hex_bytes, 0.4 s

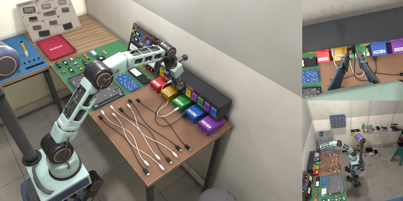R 134 921 1090, 25 94 24, 69 0 -72, 27. Base. Camera 1082, -1 69 72, 100 1 0

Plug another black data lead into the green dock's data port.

6A05E478B9437EC4A4CE1800800800
